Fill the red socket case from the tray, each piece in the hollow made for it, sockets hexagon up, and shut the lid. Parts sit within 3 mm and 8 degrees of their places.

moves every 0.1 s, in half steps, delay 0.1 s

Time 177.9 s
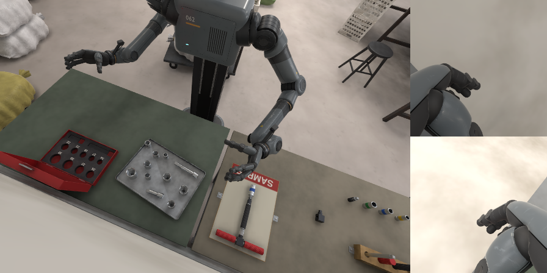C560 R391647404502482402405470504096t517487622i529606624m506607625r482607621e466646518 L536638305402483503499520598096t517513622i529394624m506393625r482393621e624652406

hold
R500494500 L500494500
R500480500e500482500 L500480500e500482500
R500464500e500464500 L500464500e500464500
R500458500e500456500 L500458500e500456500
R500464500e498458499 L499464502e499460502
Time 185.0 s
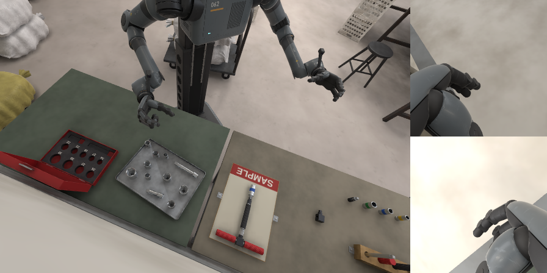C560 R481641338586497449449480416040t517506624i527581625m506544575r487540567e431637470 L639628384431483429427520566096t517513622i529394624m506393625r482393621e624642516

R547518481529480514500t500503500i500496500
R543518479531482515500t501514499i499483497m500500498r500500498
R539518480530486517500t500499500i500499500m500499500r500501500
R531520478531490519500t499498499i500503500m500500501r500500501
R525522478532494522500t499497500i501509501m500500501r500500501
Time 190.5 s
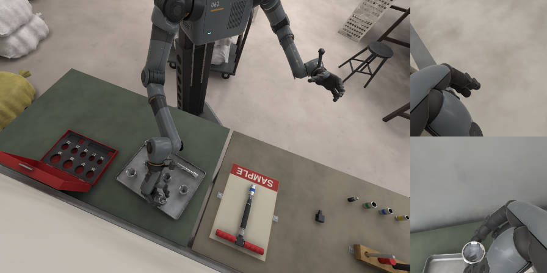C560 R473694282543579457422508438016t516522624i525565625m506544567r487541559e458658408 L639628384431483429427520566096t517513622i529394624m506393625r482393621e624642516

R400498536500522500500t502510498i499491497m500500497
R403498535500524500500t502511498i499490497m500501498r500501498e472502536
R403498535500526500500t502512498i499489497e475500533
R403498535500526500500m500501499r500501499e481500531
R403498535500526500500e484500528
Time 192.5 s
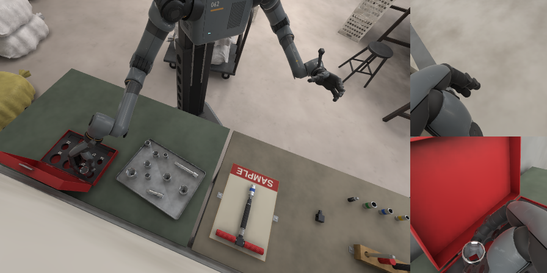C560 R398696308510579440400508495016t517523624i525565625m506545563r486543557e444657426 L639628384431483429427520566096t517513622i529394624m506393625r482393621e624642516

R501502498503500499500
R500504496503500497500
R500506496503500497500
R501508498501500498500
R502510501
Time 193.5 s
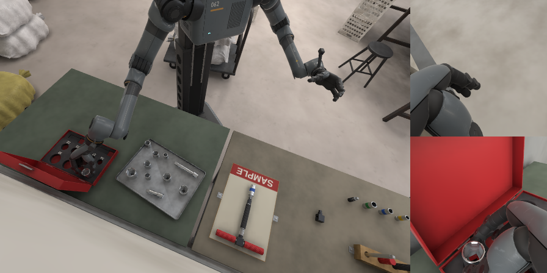C560 R398700307511580441401510495016t517523624i525565625m506545563r486543557e444656424 L639628384431483429427520566096t517513622i529394623m506393625r482393621e624642516

R501510503
R502508501
hold
hold
R499500502
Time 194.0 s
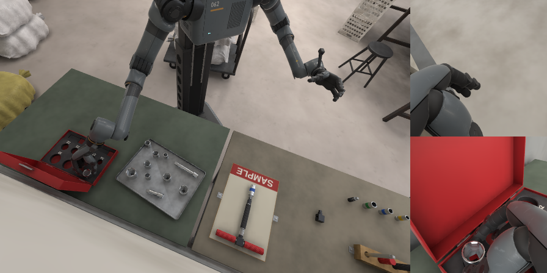C560 R398702307511580441401510495016t517523624i525565625m506545563r486543557e444656424 L639628384431483429427520566096t517513622i529394623m506393625r482393621e624642516

hold
hold
hold
R500502500t501506499i500494499
R500504500t501500500i500499500
Rt500499500i500501500
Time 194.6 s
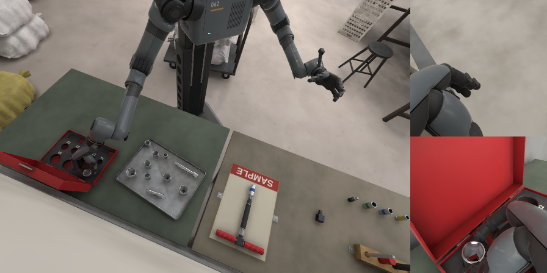C560 R398703307511580441401510495017t517522624i525565625m506545563r486543557e445656424 L639628384431483429427520566096t517513622i529394623m506393625r482393621e624642516

Rt500499500i500502500
Rt500498500i500502500
Rt500497500i500503500
Rt500496500i500505500m500499504r500499504
Rt500499500i500505500m500498507r500498506
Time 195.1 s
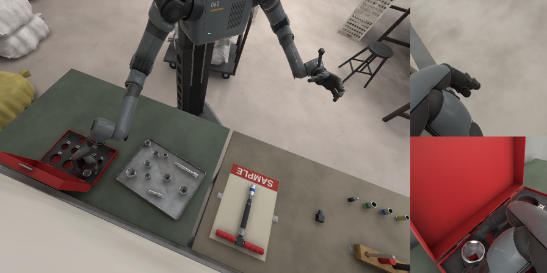C560 R398703307511580441401510495023t517518624i526570625m506545564r487542558e445657424 L639628384431483429427520566096t517513622i529394624m506393625r482393621e624642516

Rt500502500i500502500m500498507r500498507
R500482500t500497500i500506500m500500506r500499505
R503460499t500495500i501507500m500501505r500500504
R529452499500498500500
R564458498500496500500t500497500
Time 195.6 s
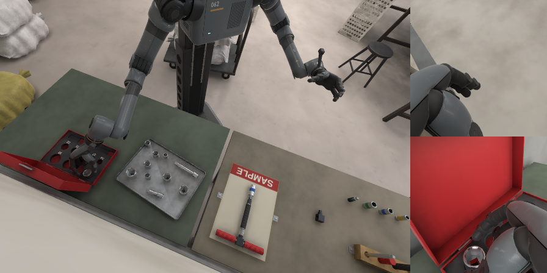C560 R400696307511580441401510494030t517515624i526578625m506544574r487540566e444657425 L638628384431483429427520566096t517513622i529394624m506393625r482393621e624642516

R590474499500496500500e522514516
R603488498499494502500e527516513
R607496497499492502500e532516511
R606498497500492500500e534516506
R606498495500492500500e533514503
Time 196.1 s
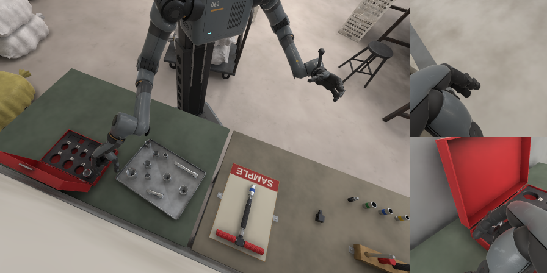C560 R428693307514580442401509489032t517513624i526579625m506544575r487541566e452661428 L639628384431483429427520566096t517513622i529394624m506393625r482393621e624642516

R606498497500492500500e534512501
R605498498500492500500e535512499
R607498497500492500500e536512498
R607496497498492499500e537510494
R603498498500492500500e535508493
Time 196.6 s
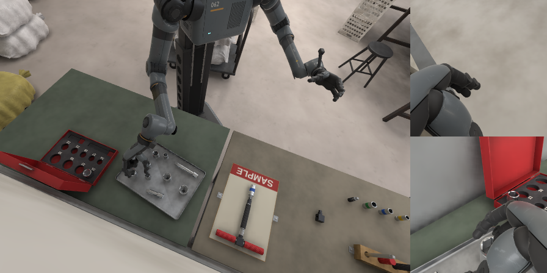C560 R454692306517580442402508482032t517513624i526579625m506544575r487541566e460664428 L639628384431483429427520566096t517513622i529394624m506393625r482393621e624642516

R600500499500492500500e523504486
R594504498500494500500e508500482
R572510498500496500500e509500484
R546516498e512500492
R526512500501498498500
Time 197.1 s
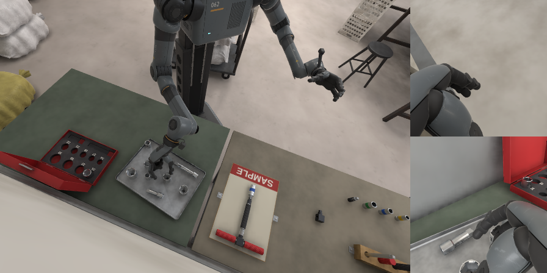C560 R479694306520580443403508477032t517513624i526579625m506544575r487541566e466665425 L639628384431483429427520566096t517513622i529394623m506393625r482393621e624643516

hold
hold
hold
R500500500
Rt500502500i500499500
R499512502t500506500i499495500
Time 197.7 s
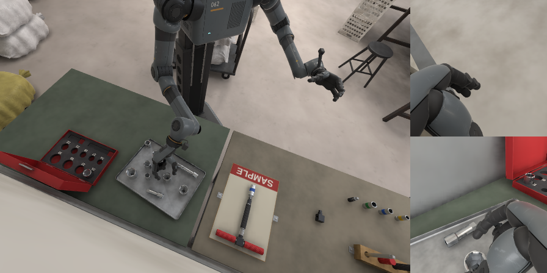C560 R481695306520580444403508477032t517513624i526579625m506544575r487541566e467665424 L639628384431483429427520566096t517513622i529394624m506393625r482393621e624642516

R497526503
R497536503t500505500i499495500
R499536502t500504500i499495500
R499526502t500504500i499495500
Rt500504500i499495500
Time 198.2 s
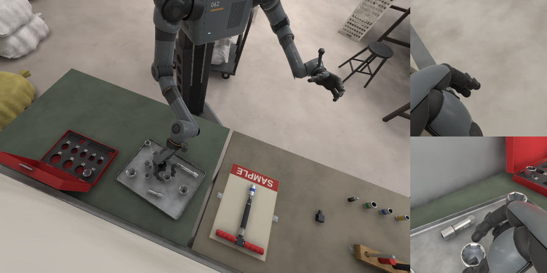C560 R480702306520580444403509477023t517519624i526573625m506544575r487541566e468665425 L639628384431483429427520566096t517513622i529394624m506393625r482393621e624642516

Rt500499500i499494500
Rt500503499i499496499
Rt501509498i500493498m500500498r500500498
Rt501515497i499490497m500500497r500500497
Rm500500497
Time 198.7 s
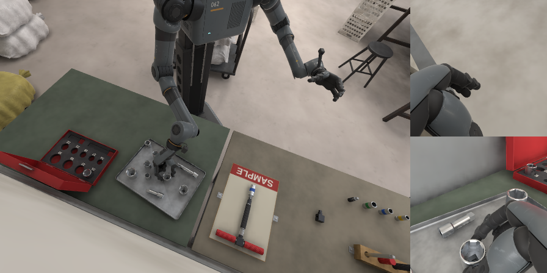C560 R480703306520580444403509477019t516521623i525569625m506544574r487541565e468665425 L639628384431483429427520566096t517513622i529394624m506393625r482393621e624642516

Ri499488497m500500497r500500497
Rt502512498m500500497r500500497
R500484500t503512498m500500497
R500462500m500500497r500500497
R483442504500502500500
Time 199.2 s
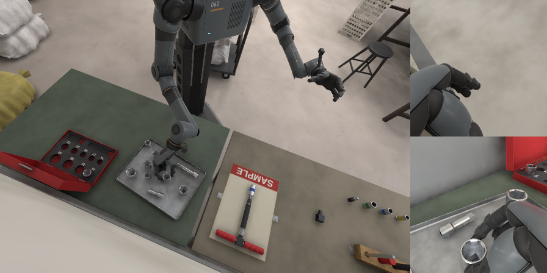C560 R480701306520580444403509477018t515522623i525569625m506544569r487541561e468665425 L639628384431483429427520566096t517513622i529394624m506393625r482393621e624642516

R460432507m500500497r500501497e478496506
R434446513500504500500e464494513
R410470518500504500500m500500497r500501498
R398488520500504500500
R396496521500506500500
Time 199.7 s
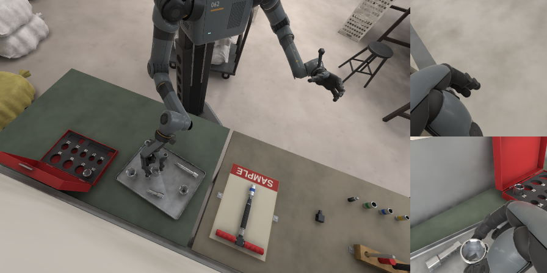C560 R464688310519580443403509479018t516522623i525569625m506544565r487542557e459663430 L639628384431483429427520566096t517513622i529394624m506393625r482393621e624642516

R396498521500506500500e460488529
R398498520500506500500e458486528
R398498520499506502500e461486525
R398498520499506502500e467484523
R396500519500506500500e466484518
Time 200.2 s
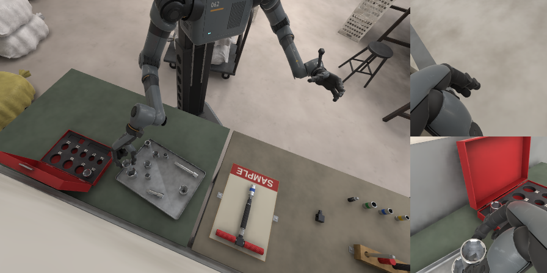C560 R435688315516580442402508485018t516522623i525569625m506544564r487542557e448660438 L639628384431483429427520566096t517513622i529394623m506393625r482393621e624642516

R395500517500506500500e467482512
R396500510500506500500e468482504
R396496504500506500500e467482495
R397498498500506500500e468482484
R399500488499506502500e470480472
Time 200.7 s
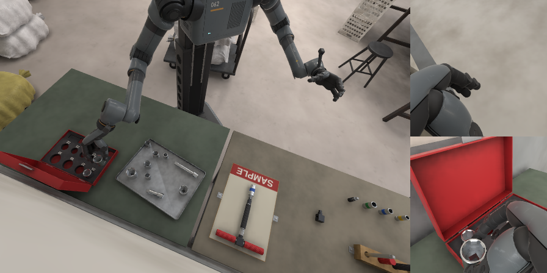C560 R409688318514580442401509489018t516522623i525569625m506544564r487542557e441656439 L639628384431483429427520566096t517513622i529394624m506393625r482393621e624642516

R409512479499506502500e477482462
R426528475
R454538481
R482540490502502501500
R499528497
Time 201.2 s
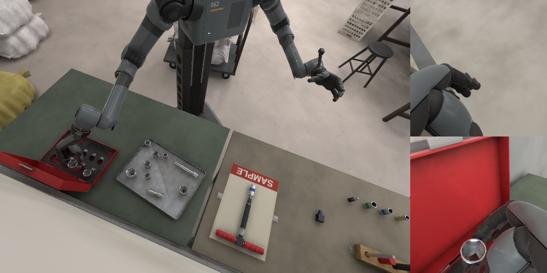C560 R387693313512580441401509493018t516522623i525569625m506544564r487542557e436652430 L638628384431483429427520566096t517513622i529394624m506393625r482393621e624642516

R502510501
hold
Rt504512498m500501499r500501500
hold
R500500500
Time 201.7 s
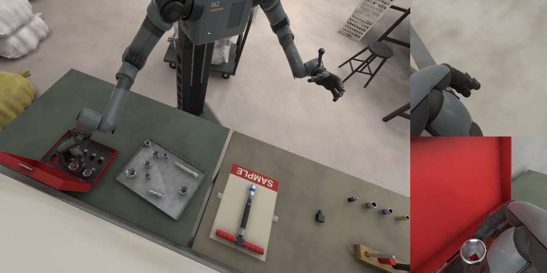C560 R386697312511580441401509493018t516522623i525569625m506545564r487542557e437652428 L639628384431483429427520566096t517513622i529394624m506393625r482393621e624642516

R500500500501500498500
R500504500
R499508502501500498500
R499510502
R500508500
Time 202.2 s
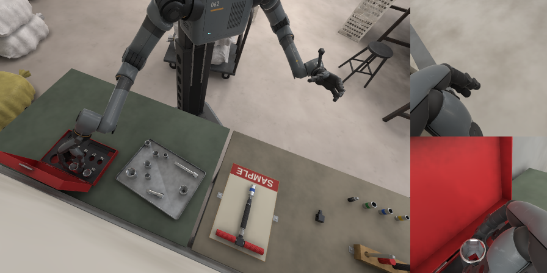C560 R386698312512581442401510494018t517522624i525569625m506545563r486543557e437652427 L639628384431483429427520566096t517513622i529394623m506393625r482393621e624642516

R502508501
R502510501
R500510500
R499510502
R500506500
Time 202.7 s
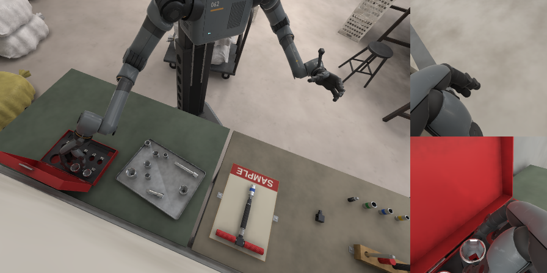C560 R386701312512581442401510494018t517522624i525569625m506545563r486543557e438653427 L639628384431483429427520566096t517513622i529394624m506393625r482393621e624642516

hold
hold
hold
hold
R500500500t501508499i499492498
R500502500t500502500i500498500
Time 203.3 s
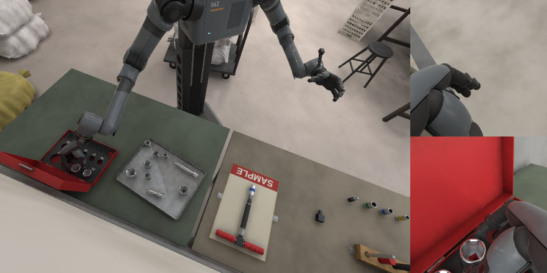C560 R386702312512581442401510494018t517522624i525569625m506545563r486543557e438653426 L639628384431483429427520566096t517513622i529394623m506393625r482393621e624642516

R502502501t500499500i500501500
Rt501499500i500502500
Rt501498500i500502500
Rt500498500i500502500
Rt500496500i500505500m500499503r500499502
Rt500497500i500504500m500500506r500498506
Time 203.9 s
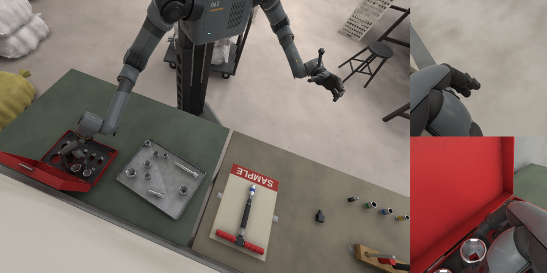C560 R386702312512580442401510494023t517519624i526572625m506545563r486543557e438653426 L639628384431483429427520566096t517513622i529394624m506393625r482393621e624642516

Rm500500506r500498507
R500490500t500498500i500502500m500500506r500499506
R500470500t500494500i501506500m500500505r500500504
R514454497m500499505
R547456492500498500500r500500502e499502513
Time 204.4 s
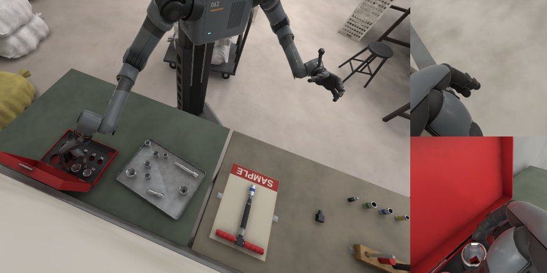C560 R387697312512580442401510494033t517513624i527580625m506544573r487541566e437653427 L639628384431483429427520566096t517513622i529394624m506393625r482393621e624642516

R577470487e511510509
R595484481497496501500e524516504
R602494480e530518500
R604498481500496500500
R602498480500494500500
